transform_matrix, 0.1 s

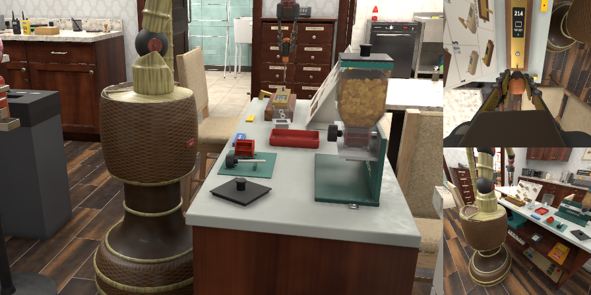R 419 431 1016, 0 0 -100, -93 -36 0, 31. Base. Camera 1109 -1416 1241, -45 83 -33, 88 48 0
matrix: 0.362 -0.932 0.000 0.419 -0.932 -0.362 0.002 0.431 -0.002 -0.001 -1.000 1.016; gripper: 0.031
base: 0.000 0.000 0.000

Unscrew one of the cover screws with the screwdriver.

matrix: -0.053 -0.999 -0.001 0.416 -0.999 0.053 0.001 0.429 -0.001 0.001 -1.000 1.016; gripper: 0.000
